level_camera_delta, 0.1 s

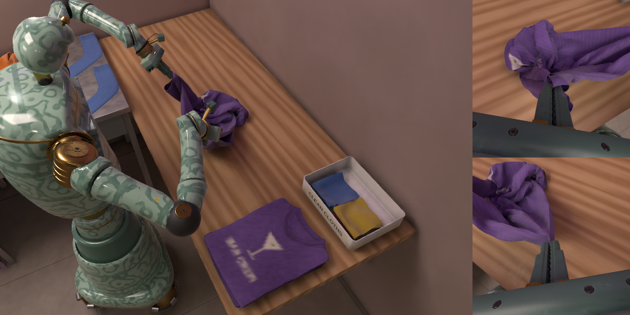R -113 948 901, 22 79 57, 94 -1 -34, 2. L -292 935 1224, 60 79 -10, -16 0 -99, 2. Base. Camera 1984, -3 77 64, 100 3 0

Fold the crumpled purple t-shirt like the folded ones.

R515466483504502499500 L508470504499502496498 B500500500
